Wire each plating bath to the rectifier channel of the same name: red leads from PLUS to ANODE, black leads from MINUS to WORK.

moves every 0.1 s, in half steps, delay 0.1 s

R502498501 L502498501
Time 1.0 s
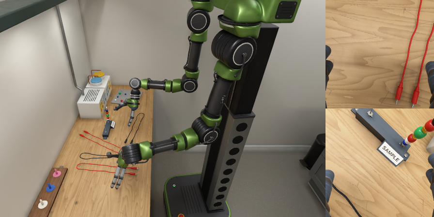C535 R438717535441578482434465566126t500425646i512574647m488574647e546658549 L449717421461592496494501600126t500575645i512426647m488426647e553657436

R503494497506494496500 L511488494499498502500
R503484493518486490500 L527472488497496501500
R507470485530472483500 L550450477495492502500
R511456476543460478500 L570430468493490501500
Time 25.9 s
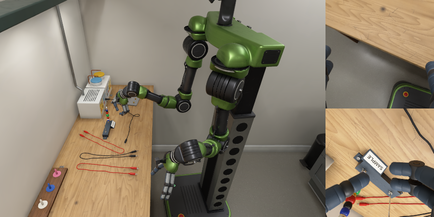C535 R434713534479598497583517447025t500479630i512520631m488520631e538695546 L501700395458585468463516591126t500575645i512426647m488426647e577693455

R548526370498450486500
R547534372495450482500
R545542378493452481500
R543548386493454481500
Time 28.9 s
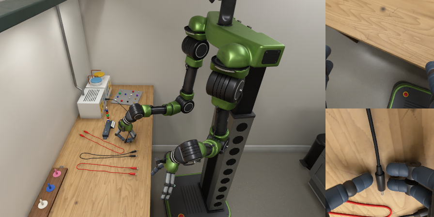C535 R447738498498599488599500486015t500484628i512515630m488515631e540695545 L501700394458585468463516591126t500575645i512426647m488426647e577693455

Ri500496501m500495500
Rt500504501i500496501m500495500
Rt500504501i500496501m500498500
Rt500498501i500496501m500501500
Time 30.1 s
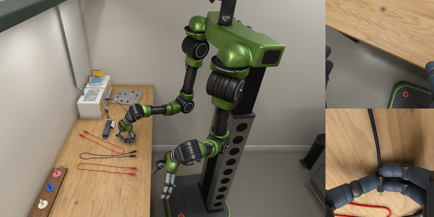C535 R448738498499599488599499486001t500492625i512509629m488510630e540695545 L501700394458585468463516591126t500575645i512426647m488426647e577693455

R502476501
R502468501t500519485i500482489m500480486
R502466501
R502470501
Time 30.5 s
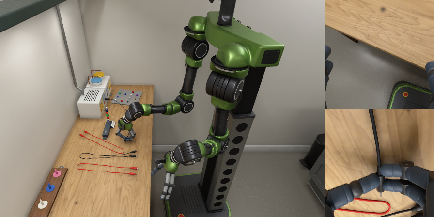C535 R448735498499599488599500486001t500492625i512509629m488510630e540695545 L501700394458585468463516591126t500575645i512426647m488426647e577693455

hold
hold
hold
hold
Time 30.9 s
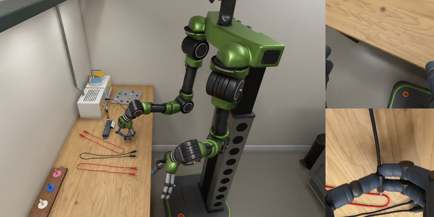C535 R448732499499599488599499486001t500492625i512509629m488510630e539695544 L501700394458585468463516591126t500575645i512426647m488426647e577693455

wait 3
R501500503
hold
hold
R494490519500508504500
R486478540502516510500
R473464569504528515500
R464456589505536518500
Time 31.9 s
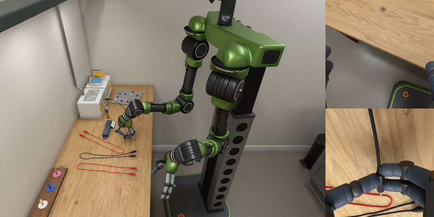C535 R447731501497599488599501483001t500492625i512509629m488510630e540695545 L501700394458585468463516591126t500575645i512426647m488426647e577693455

R455448603503542517500
R451444607501546516500
R449446611500546515500
R449448613500546515500
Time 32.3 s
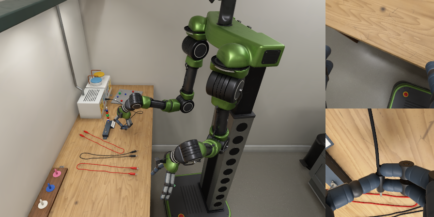C535 R438722519484598493590512459001t500492625i512509629m488510630e539695546 L501700395458585468463516591126t500575645i512426647m488426647e577693455

R450454615499546513500
R450458615499544513500
R447464616498542508500
R446470618499538506500
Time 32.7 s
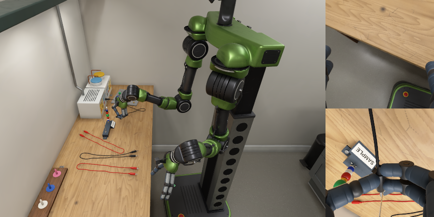C535 R429715538475597496576517437001t500492625i512509629m488510630e534694546 L501700395458585468463516591126t500575645i512426647m488426647e577693455

R443472619499538506500
R443476619499538506500
R443478619499538506500
R443478619498538505500
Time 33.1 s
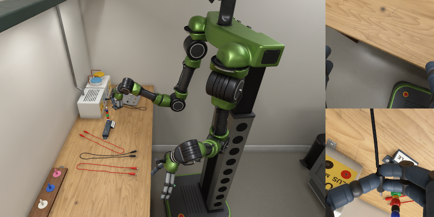C535 R421711555473596500562518424001t500492625i512509629m488510630e527693548 L501700395458585468463516591126t500575645i512426647m488426647e577693455

R445482620497536507500
R449484622497536507500
R460494627493538501500
R470506629485538493500
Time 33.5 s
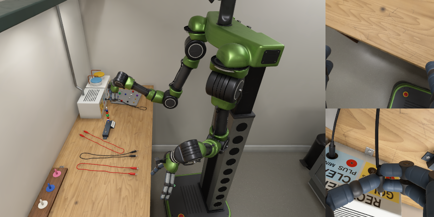C535 R411708575470595504544518412001t500492625i512509629m488510630e516690551 L501700395458585468463516591126t500575645i512426647m488426647e577693455

R485522629475538482500
R496534628468538474500
R507544620463536466500
R508550607463532461500
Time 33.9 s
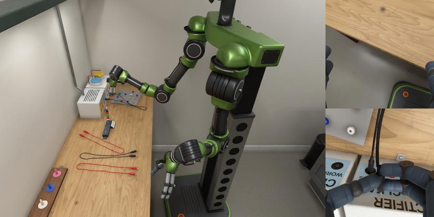C535 R408711596478598499524504403001t500492625i512509629m488510630e504684560 L501700395458585468463516591126t500575645i512426647m488426647e577693455

R505552586470522469500
R498552563482512481500
R494550541
R491542524
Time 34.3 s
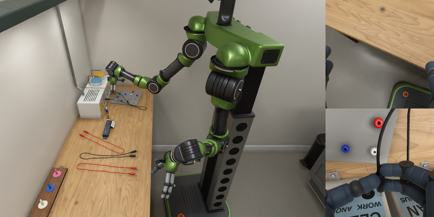C535 R408721613495598482508482402001t500492625i512509629m488510630e491673573 L501700395458585468463516591126t500575645i512426647m488426647e577693455

R494528513
hold
hold
R502500501500500500500
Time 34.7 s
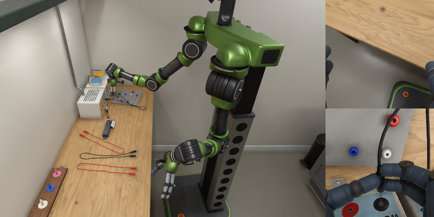C535 R407726615496598482508482402001t500492625i512509629m488510630e490672574 L501700395458585468463516591126t500575645i512426647m488426647e577693455

R503498499
hold
hold
hold
hold
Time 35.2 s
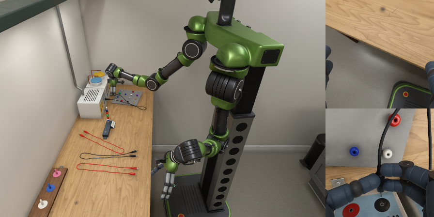C535 R407726615496598482508482402001t500492625i512509629m488510630e490671574 L501700395458585468463516591126t500575645i512426647m488426647e577693455

R502496496
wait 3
R494496499
R485496500501500503500
R478496499
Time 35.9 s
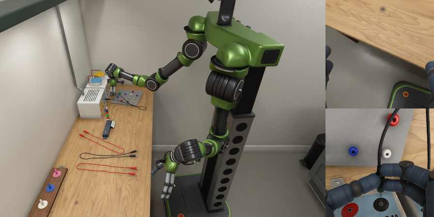C535 R407726615496598482508482402001t500492625i512509629m488510630e490671574 L501700395458585468463516591126t500575645i512426647m488426647e577693455

R481496498
R481496498
R486498498
R490498498
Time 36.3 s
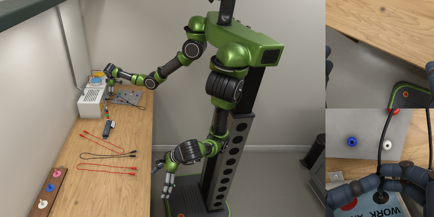C535 R403726615495598482508482402001t500492625i512509629m488510630e487669574 L501700395458585468463516591126t500575645i512426647m488426647e577693455

hold
R498496499
hold
hold
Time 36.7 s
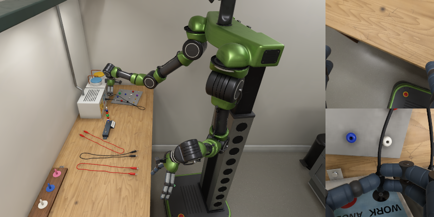C535 R402726615495598482508482402001t500492625i512509629m488510630e486668575 L501700395458585468463516591126t500575645i512426647m488426647e577693455

R490496498
R481496498
R472496498
R470496497
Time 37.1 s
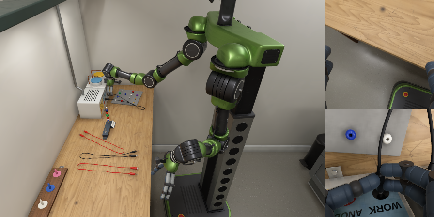C535 R401726615495598482508482402001t500492625i512509629m488510630e485667575 L501700395458585468463516591126t500575645i512426647m488426647e577693455

R473494496
hold
hold
hold
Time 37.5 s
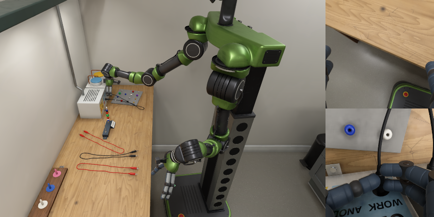C535 R399726615496598482508482402000t500492625i512509629m488510630e483664575 L502700395458585468463516591126t500575645i512426647m488426647e577693455

hold
R494494499
R504494500
R507494499
R505496498
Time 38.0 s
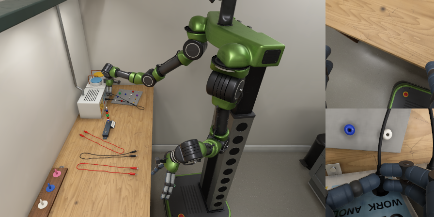C535 R399726615495598482508483402001t500492625i512509629m488510630e484666575 L501700395458585468463516591126t500575645i512426647m488426647e577693455

hold
hold
Ri500482488m500480486
Rt500513490i500488492m500486491
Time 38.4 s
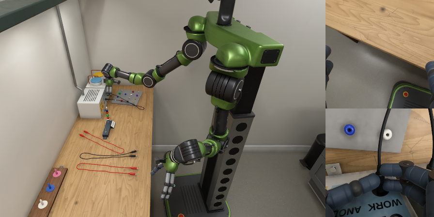C535 R399726615495598482508482402001t500492625i512509629m488510630e484666575 L501700395458585468463516591126t500575645i512426647m488426647e577693455

Rt500499499i500501498m500499497
Rt500489504i500510501m500509500
Rt500487504i500512501m500511500
Rt500486505i500512502m500511501
Rt500493502i500505501m500506501
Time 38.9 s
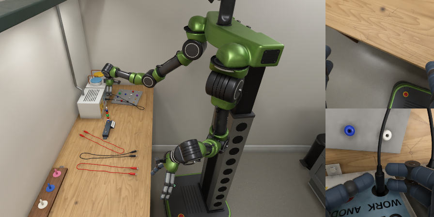C535 R400726615495598482508483402018t500482629i512517630m488517630e484666575 L501700395458585468463516591126t500575645i512426647m488426647e577693455

Rt500499500m500501500
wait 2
R503492499
R510476502
R519456506501502503500
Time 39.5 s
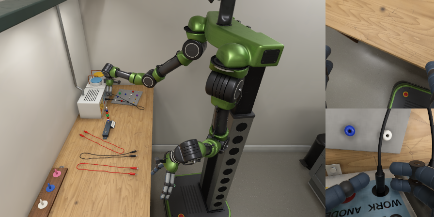C535 R400726615495598482508483402025t500479629i512520631m488520630e484666575 L501700395458585468463516591126t500575645i512426647m488426647e577693455

R539440507512512512500
R557430504525526522500
R571414499533538533500
R573396498535546540500
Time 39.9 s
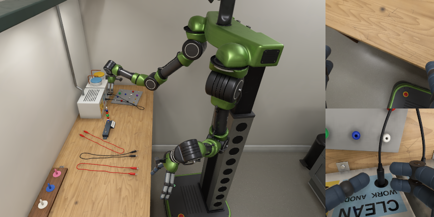C535 R405716616486599491501491400025t500479629i512520631m488520630e495676571 L501700395458585468463516591126t500575645i512426647m488426647e577693455

R564384499528548539500
R552384502522546534500
R539402502515538529500
R527426504512528523500
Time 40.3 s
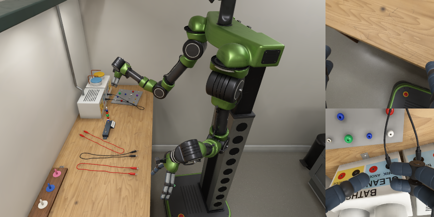C535 R414700617467594510479504402025t500479629i512520631m488520630e503682566 L501700395458585468463516591126t500575645i512426647m488426647e577693455

R517454501509518515500
hold
hold
hold
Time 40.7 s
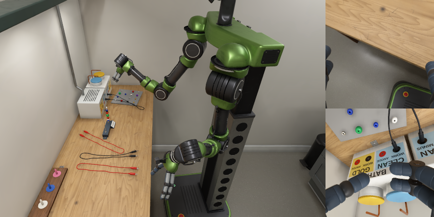C535 R417690617460589521465506406025t500479629i512520631m488520630e505684564 L501700395458585468463516591126t500575645i512426647m488426647e577693455

hold
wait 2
B500500503
B499499511
B498498523
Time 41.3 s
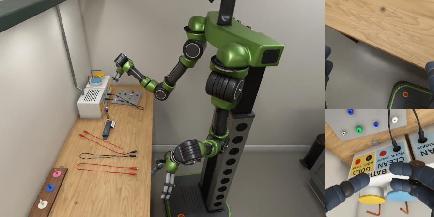C535 R416690616460589520466506406025t500479629i512520631m488520630e504684564 L502700394458585468462516591126t500575645i512426647m488426647e577693455

B496497536
B495496547
B494495557
B494495565
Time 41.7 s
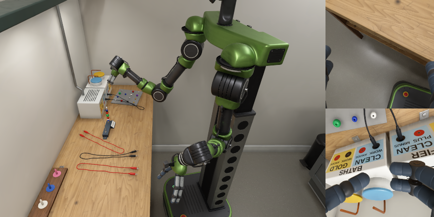C535 R407690603458589517475506403025t500479629i512520631m488520630e500684558 L513700389461585464454516587126t500575645i512426647m488426647e582693457

B493494572
B493494577
B493493580
B493493580
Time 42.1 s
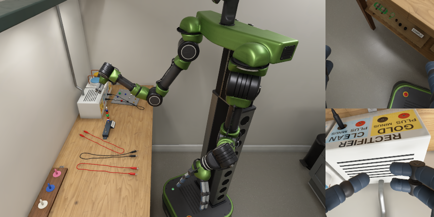C535 R390690563455589506498506400025t500479629i512520631m488520630e489684540 L543700381471585456435516574126t500575645i512426647m488426647e595693464

B492493578
B493494575
B493495570
B494495562
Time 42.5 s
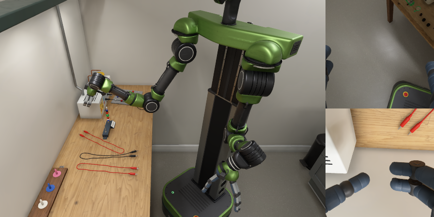C535 R383690528455589497518506402025t500479629i512520631m488520630e485684527 L569700379480585451422516560126t500575645i512426647m488426647e603693470

B495496553
B496496543
B497498531
B498499518
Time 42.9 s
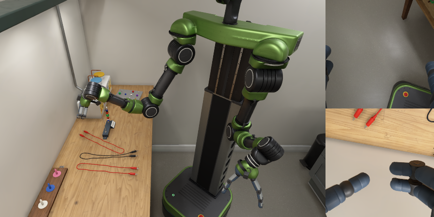C535 R383690499456589490533506406025t500479629i512520631m488520630e484684514 L590700382488585448413516546126t500575645i512426647m488426647e609693477

hold
hold
hold
hold
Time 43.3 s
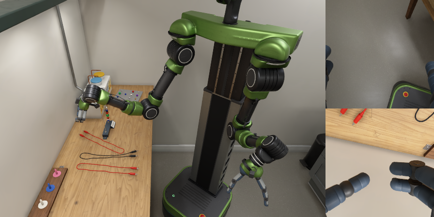C535 R383690493456589489536506407025t500479629i512520631m488520630e484684512 L594700383490585448411516544126t500575645i512426647m488426647e610693478

hold
R499518511495514496500
R495540520488530492500
R491570533480552491500
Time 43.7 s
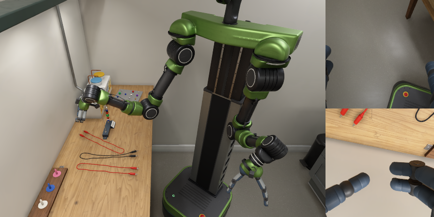C535 R383693494457590490531503405025t500479629i512520631m488520630e483683512 L594700383490585448412516544126t500575645i512426647m488426647e610693478

R487590543473566492500
R487604549469578490500
R485606552472582485500
R484600550479578475500
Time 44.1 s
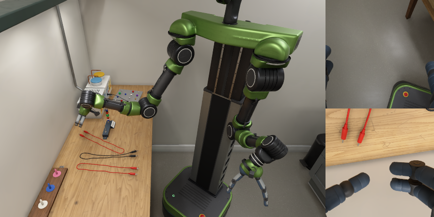C535 R380709501459591492490487401025t500479629i512520631m488520630e480682514 L594700383490585448412516544126t500575645i512426647m488426647e610693478

R485590544485570465500
R486572535492558465500
R491556529495544473500
R496532518496528485500
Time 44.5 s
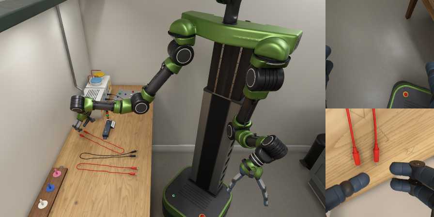C535 R378722507473596497456485411025t500479629i512520631m488520630e470676514 L594700383490585448412516544126t500575645i512426647m488426647e610693478

R502514510
R503502503499504497500
hold
hold
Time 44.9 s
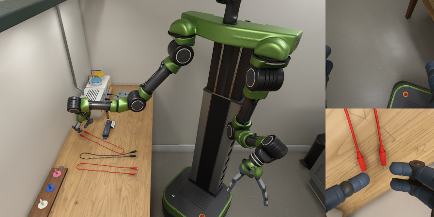C535 R378725509477597498448486416025t500479629i512520631m488520630e466672515 L594700383490585448412516544126t500575645i512426647m488426647e610693478

hold
R500508496504498495500
R498520490507496490500
R496534485512494483500
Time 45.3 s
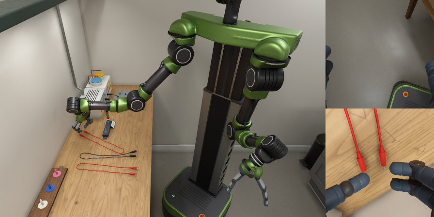C535 R377727509479598500449489415025t500479629i512520631m488520630e464670514 L594700383490585448412516544126t500575645i512426647m488426647e610693478

R495540482514494480500
R496542485512496483500
R501540489
R502538496
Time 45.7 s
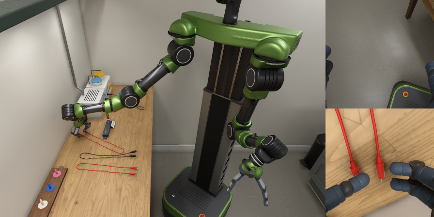C535 R376733506488599506450499413025t500479629i512520631m488520630e457663511 L594700383490585448412516544126t500575645i512426647m488426647e610693478

R503534499
R504524502
hold
hold
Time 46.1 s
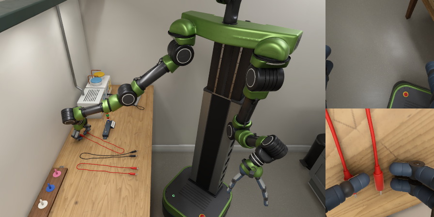C535 R376738506489599506450500413024t500479629i512520630m488520630e454658509 L594700383490585448411516544126t500575645i512426647m488426647e610693478

R504506500t500500501
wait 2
Rt500504501i500496501m500495500
hold
Ri500496501
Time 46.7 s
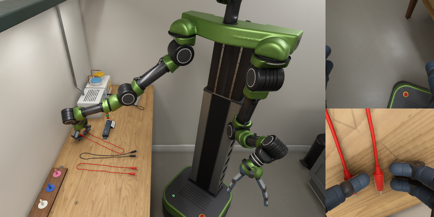C535 R376738506489599506450500413021t500480629i512519630m488518630e453658509 L594700383490585448412516544126t500575645i512426647m488426647e610693478

Rt500504500i500495500m500495500
Rt500504500m500495500
Rt500504501i500496501m500495500
Rt500504501i500496501m500495500
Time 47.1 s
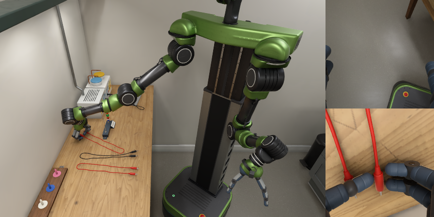C535 R376738506489599506450500413011t500485628i512514630m488513631e453658509 L594700383490585448412516544126t500575645i512426647m488426647e610693478

Rt500503501i500496501m500495500
Rt500499501i500496501m500499500
Rt500499501i500500501
Rt500509494i500494496m500492495
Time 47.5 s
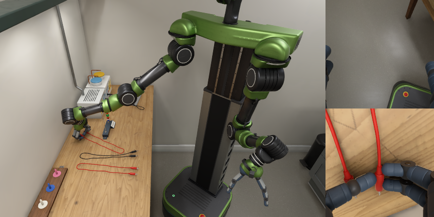C535 R376738506489599506450500413006t500487629i512511630m488510631e453658509 L594700383490585448411516544126t500575645i512426647m488426647e610693478

Rt500519486i500487491m500485490
Rt500524479i500482487m500480486
Rt500521482i500483489m500481487
R504498502t500519485
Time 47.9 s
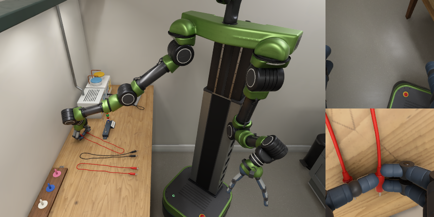C535 R376738506489599506450500413001t500491625i512509628m488509630e454658509 L594700383490585448412516544126t500575645i512426647m488426647e610693478

R505492502t500519485i500482490m500480487
R504484502
R504474502
R504468502
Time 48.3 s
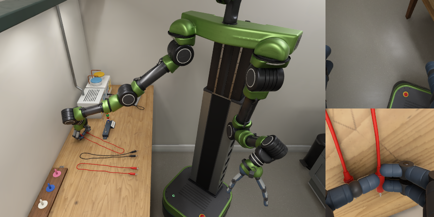C535 R376738506489599506450500413001t500491625i512508629m488509630e454659509 L594700383490585448412516544126t500575645i512426647m488426647e610693478

R504464502t500519486i500484489
R504470502t500516489i500486491m500483490
Rt500514491i500488492m500485491
hold
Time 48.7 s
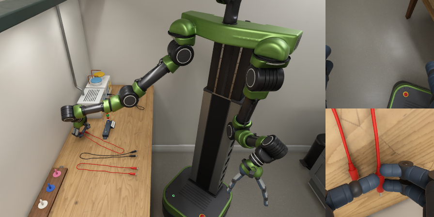C535 R376733506489599506450500413001t500491625i512508629m488509630e456661510 L594700383490585448412516544126t500575645i512426647m488426647e610693478

R503494499
R503496499
hold
hold
R505482518498496510500
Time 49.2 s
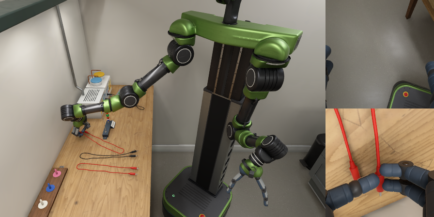C535 R377732506489599506450500413001t500491626i512508629m488509630e456662510 L594700383490585448412516544126t500575645i512426647m488426647e610693478

R509464537495492520500
R517440563495488531500
R524422581497486536500t500515490i500487492m500484490
R529410595499484535500t500517487i500485490m500482488
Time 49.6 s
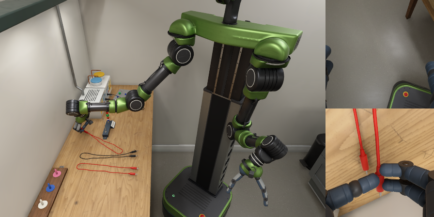C535 R377726512478597503455493411001t500491626i512508629m488509630e464670514 L594700383490585448412516544126t500575645i512426647m488426647e610693478

R529404601504484530500t500519485i500483489m500480487
R527402600508484521500t500520484i500482488m500479486
R524402601512484512500
R529408601514484508500
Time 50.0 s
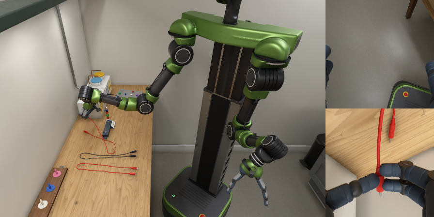C535 R381711528462593502465487407000t500491626i512508629m488509630e477681522 L594700383490585448412516544126t500575645i512426647m488426647e610693478

R538416605514484508500
R553432606516484507500
R570448607517482506500
R586472601520480500500
